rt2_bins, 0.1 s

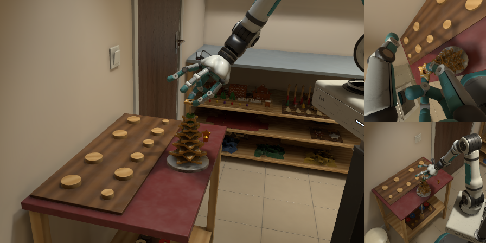R 497 -211 227, 64 16 -75, -74 41 -53, 74, tips 0 -93 146, 17 -6 151, -12 -17 93, -13 16 152, -86 -28 147. Base. Camera 684 790 566, -14 -91 -38, -99 14 4

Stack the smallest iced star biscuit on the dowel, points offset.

0 128 128 128 128 128 128 160 128 128 128 128 128 128 128 128 128 128 128 128 128 128 128 128 128 128
